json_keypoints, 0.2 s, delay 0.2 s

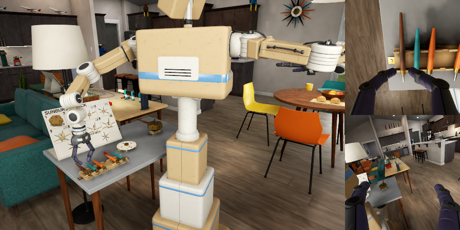R 232 -453 494, 54 83 -14, 79 -55 -27, 126, tips 0 -74 146, 0 74 147. L -324 421 86, 0 -1 -100, 94 -34 0, 23, tips 0 20 146, 0 -20 147. Base. Camera -1069 -386 637, 87 38 -31, 40 -92 -2
{"right": {"points": [167.8, -552.4, 510.7, 174.9, -412.2, 513.8, 289.9, -493.2, 474.6], "thumb": [0.0, -74.4, 146.1], "index": [0.0, 73.6, 146.7]}, "left": {"points": [-324.2, 422.0, 205.8, -303.9, 414.0, 85.9, -344.2, 428.7, 85.8], "thumb": [0.0, 19.7, 146.1], "index": [0.0, -19.7, 147.0]}, "base": [0.0, 0.0, 0.000]}

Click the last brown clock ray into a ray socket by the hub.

{"right": {"points": [168.3, -552.1, 511.0, 175.5, -411.9, 513.8, 290.5, -493.0, 474.7]}, "left": {"points": [-326.0, 422.1, 203.2, -306.4, 414.8, 83.2, -346.5, 429.4, 83.3], "thumb": [0.0, 19.9, 146.1], "index": [0.0, -19.8, 147.0]}, "base": [-0.1, -0.2, 0.000]}
